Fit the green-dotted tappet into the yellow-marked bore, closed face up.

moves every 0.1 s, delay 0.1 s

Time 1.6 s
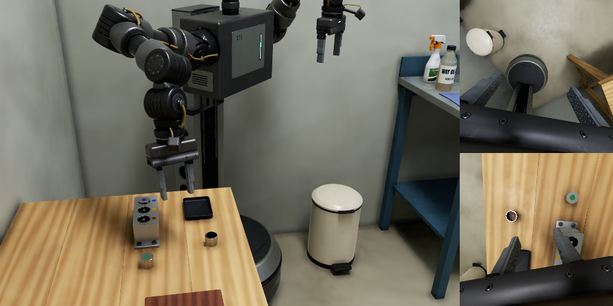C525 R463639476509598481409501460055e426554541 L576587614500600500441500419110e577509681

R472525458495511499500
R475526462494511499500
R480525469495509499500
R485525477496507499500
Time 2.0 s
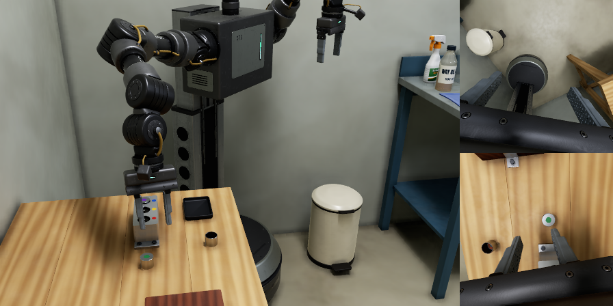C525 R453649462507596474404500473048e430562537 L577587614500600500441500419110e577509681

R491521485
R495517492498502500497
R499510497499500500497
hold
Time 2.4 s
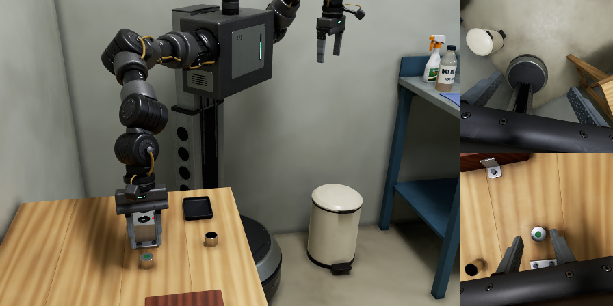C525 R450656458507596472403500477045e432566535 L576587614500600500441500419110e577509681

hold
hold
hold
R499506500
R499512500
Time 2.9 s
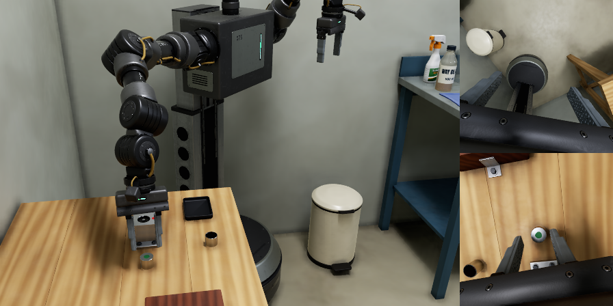C525 R450657458507596471403500476045e432567535 L576587614500600500441500419110e577509681

R498517500
R499516499
R499513500
R500509500
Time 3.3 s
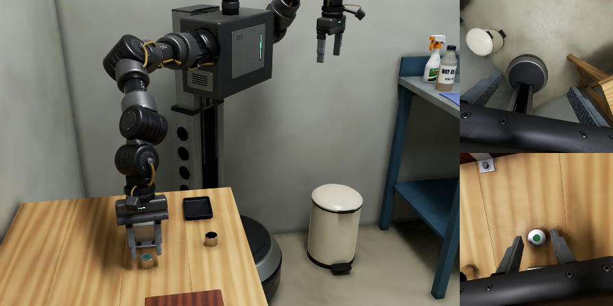C525 R449663457507596471403500476045e433570534 L576587614500600500441500419110e577509681

hold
hold
R500500501
R500500501500501500460
R500500501500501500460
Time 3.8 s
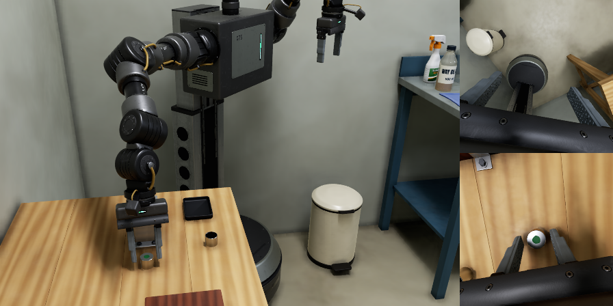C525 R449664457507596471403500476045e433570534 L576587614500600500441500419110e577509681

R500499500500500500460
R500500500500500500468
hold
hold
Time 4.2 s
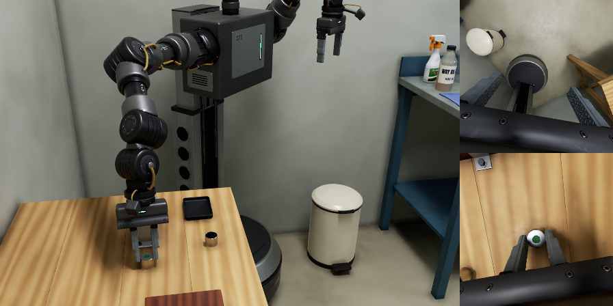C525 R449664457507596471403500477029e433570534 L576587614500600500441500419110e577509681

R500495500
R500488500
R500477501
R500465503
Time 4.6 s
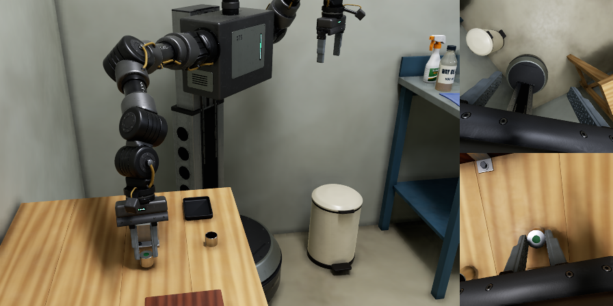C525 R449660457507596471403500477029e432568535 L576587614500600500441500419110e577509681

R498462509
R496467519500500500500
R495475526
R494482529
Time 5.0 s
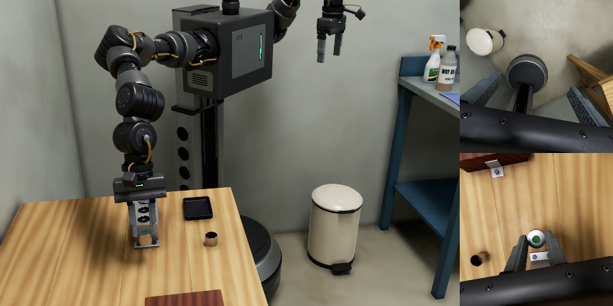C525 R448647463507595471403500477029e423563540 L577587614500600500441500419110e577509681

R494491530e470500516
R495497531e475493516
R495499531e481481517
R493499537e480475521
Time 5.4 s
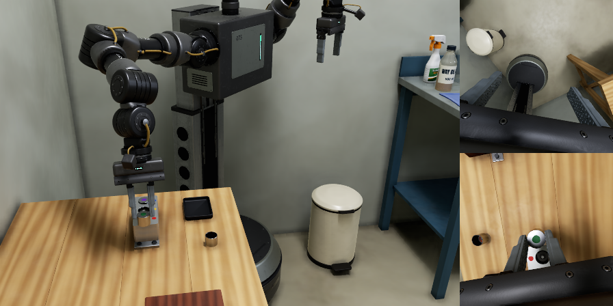C525 R446645474507595471403500477029e412561546 L576587614500600500441500419110e577509681

R491500545e478473525
R491501545e479478524
R492504538e484483520
R495508525
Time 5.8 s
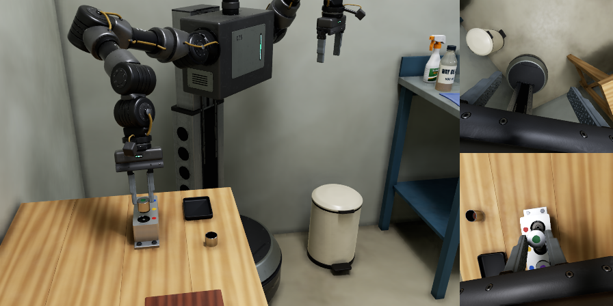C525 R443645491507595471403500477029e405552555 L576587614500600500441500419110e577509681

R498510513
R500508505
hold
hold
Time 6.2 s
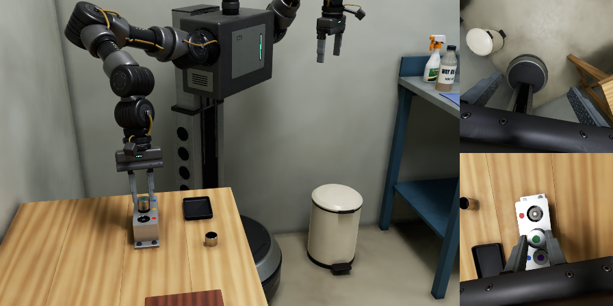C525 R443649494507596471403500477029e404552556 L577587614500600500441500419110e577509681

hold
hold
hold
R500502500
R499504501
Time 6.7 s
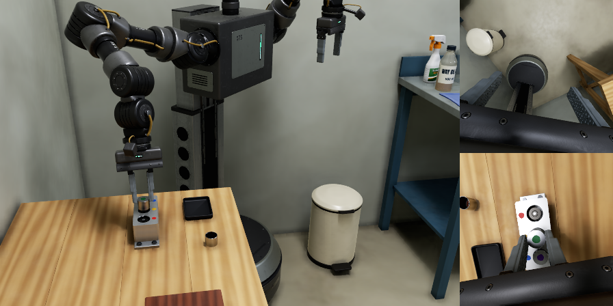C525 R442648494507596471403500477029e404552556 L577587614500600500441500419110e577509681

R499505501
R500504501
R500504500
R500505500
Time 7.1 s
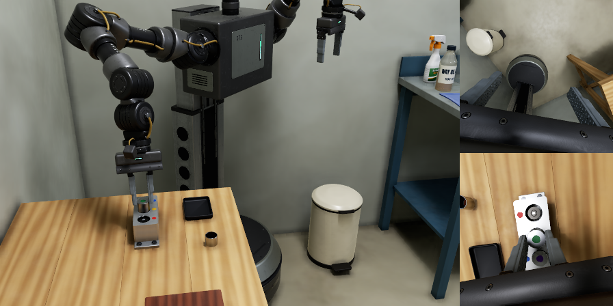C525 R442650494507596471403500477029e404553556 L576587614500600500441500419110e577509681

R500505500
R500505500
R500505500
R500505500
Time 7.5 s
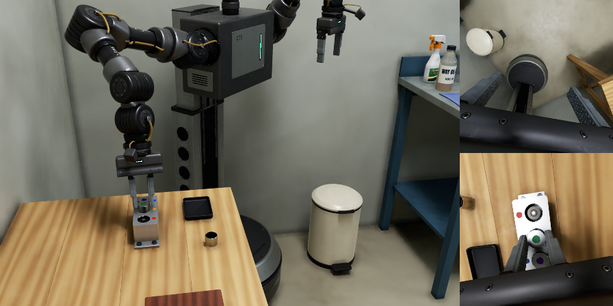C525 R442653494507596471403500477029e404554555 L576587614500600500441500419110e577509681

hold
hold
hold
R500500500500500500511
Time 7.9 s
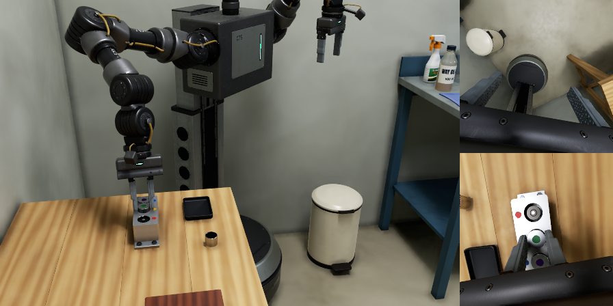C525 R442654494507596471403500477029e404555555 L576587614500600500441500419110e577509681

hold
hold
hold
R500497501
R500489501
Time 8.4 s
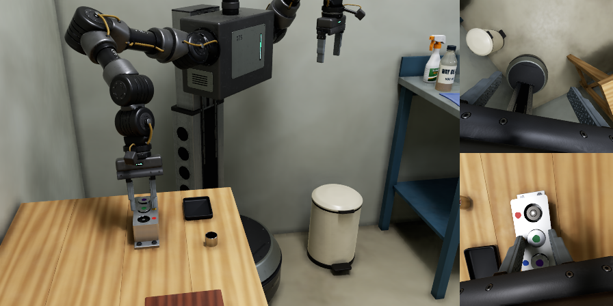C525 R442654494507596471403500477040e404555555 L576587614500600500441500419110e577509681

R500478502
R499466507
R497459512
R496457518
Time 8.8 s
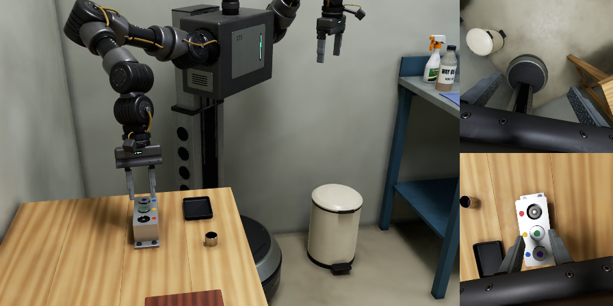C525 R442642497507596471403500477040e403547560 L576587614500600500441500419110e577509681

R495462519
R496472516
R498483510
R499493504
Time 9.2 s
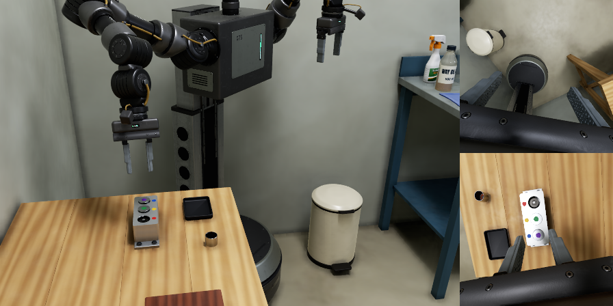C525 R440630503507595471403500477040e400539567 L576587614500600500441500419110e577509681

R500498501
R500500500
hold
hold
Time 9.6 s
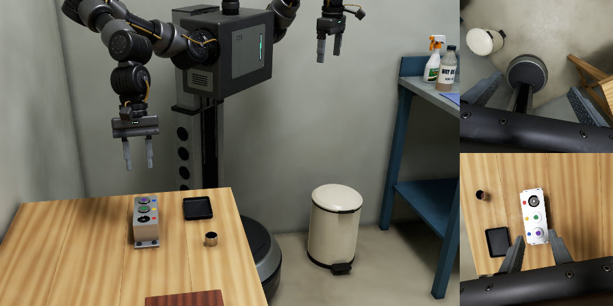C525 R440630503507596471403500477040e400539568 L576587614500600500441500419110e577509681

hold
hold
hold
hold
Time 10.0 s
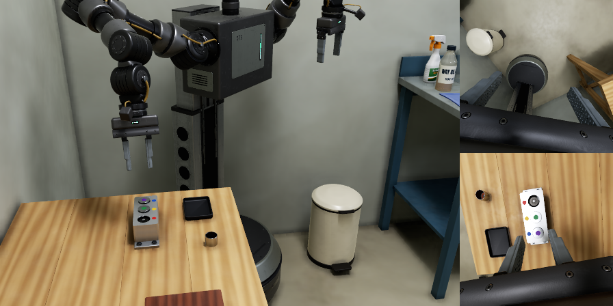C525 R440630503507596471403500477040e400539568 L576587614500600500441500419110e577509681

hold
hold
hold
hold
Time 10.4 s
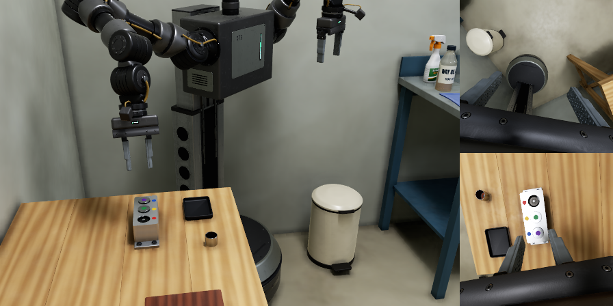C525 R440630503507596471403500477040e400539568 L576587614500600500441500419110e577509681

done
